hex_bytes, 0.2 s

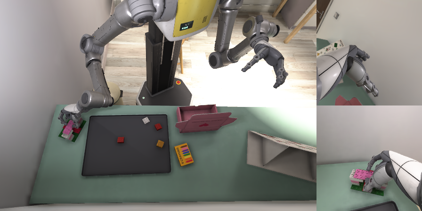R -412 871 318, -21 86 -47, -91 1 42, 12, tips 16 30 122, 26 69 124, 7 48 68, -11 47 61. L 400 502 388, -54 20 -82, -82 10 56, 104, tips 9 10 133, 25 -112 135, 6 -113 135, -11 -113 131. Base. Camera 943, 4 89 45, 100 -5 0

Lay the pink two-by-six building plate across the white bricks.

7D47FD845800800800FFF8008008008097F47FA8008027EF8008007EF8007FE7FB800800800000800800800800800800800800800800800800800800800
